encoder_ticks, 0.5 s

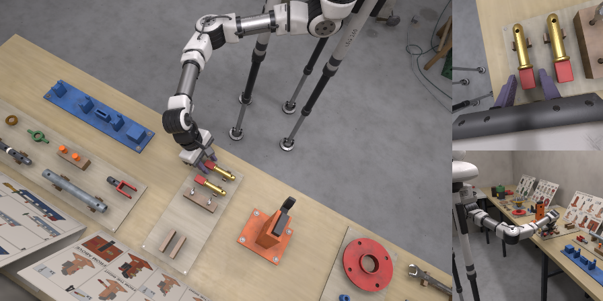R joints 83 75 -83 87 -78 86 -69, 707 -258 29, 14 47 -87, 95 -32 -2, 42. Torso joints 660. Base. Camera 1072 -212 987, -41 0 -91, -19 98 8
2997,2897,1098,3039,1160,3024,1268,42,660,0,0,2048

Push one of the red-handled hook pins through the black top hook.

2997,2905,1106,3043,1168,3030,1274,0,660,0,0,2048
